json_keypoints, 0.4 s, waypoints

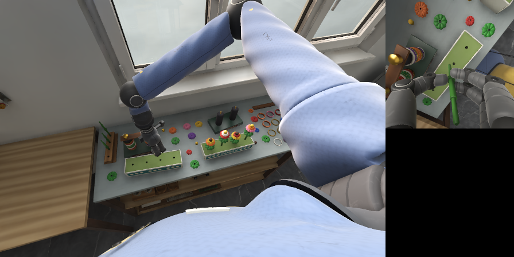R 551 66 920, 1 1 -100, -88 -47 -1, 3, tips 0 -15 158, 15 10 160, -15 12 160. Base. Head -15 55. Camera 127 -22 1654, 55 -15 -82, -26 -97 0
{"arm": {"points": [549.8, 64.9, 1040.1, 560.7, 71.8, 920.3, 540.7, 61.0, 920.0], "thumb": [0.0, -14.5, 158.3], "index": [15.2, 9.7, 159.5], "middle": [-15.2, 11.7, 160.2]}, "base": [0.0, 0.0, 0.000], "head": [-0.262, 0.960]}

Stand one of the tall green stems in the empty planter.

{"arm": {"points": [524.1, -9.1, 1030.2, 533.8, -4.2, 910.2, 515.4, -12.8, 910.1], "thumb": [0.0, -12.0, 157.2], "index": [15.2, 8.3, 158.7], "middle": [-15.2, 7.9, 158.3]}, "head": [-0.260, 0.959]}
